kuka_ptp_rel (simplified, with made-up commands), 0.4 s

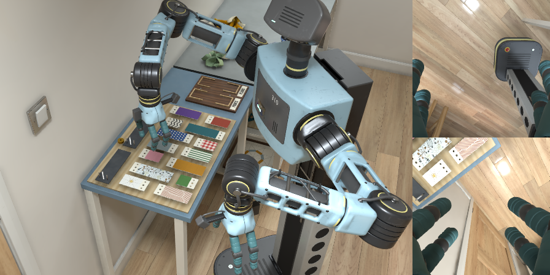R joints 115 29 -102 98 112 -87 -38, 451 -77 356, 0 1 -100, -23 97 1, 56, tips 19 -38 131, 19 35 131, -19 35 131, -19 -35 131. L joints 152 80 -130 113 107 -105 122, 384 371 396, 0 0 -100, 0 -100 0, 112, tips 19 66 131, 19 -66 131, -19 -66 131, -19 66 131. Torso joints 789. Base. Camera 676 936 1288, -27 -69 -67, -94 35 2

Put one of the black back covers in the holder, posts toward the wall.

R: PTP_REL {A1 -6.12, A2 8.09, A3 -3.98, A4 0.94, A5 -7.61, A6 4.35, A7 -14.57}
R: GRIP(68.4)
L: PTP_REL {A1 0.02, A2 0.06, A3 0.00, A4 0.01, A5 -0.03, A6 -0.03, A7 -0.02}
